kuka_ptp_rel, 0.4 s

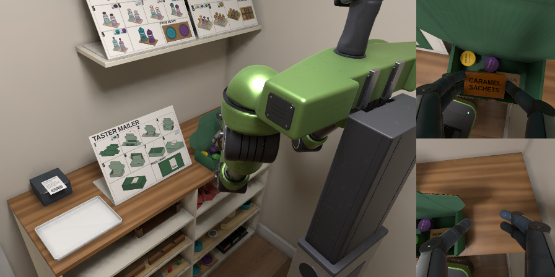R joints 27 29 78 53 -102 54, 692 -382 1013, 57 10 -82, 18 -98 0, 49, tips 0 -34 146, 12 33 147, -12 33 146. L joints -37 29 76 11 -62 132, 624 -160 977, 36 10 -93, 25 -97 -1, 65, tips 0 40 145, 12 -42 146, -12 -42 147. Torso joints 702. Base. Camera -342 670 1845, 65 -51 -56, -58 -81 6

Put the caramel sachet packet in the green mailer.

R: PTP_REL {A1 -0.05, A2 -0.05, A3 0.13, A4 -0.02, A5 -0.01, A6 0.08}
R: GRIP(49.9)
L: PTP_REL {A1 -1.91, A2 7.10, A3 -21.66, A4 2.39, A5 14.29, A6 -3.92}
L: GRIP(49.6)
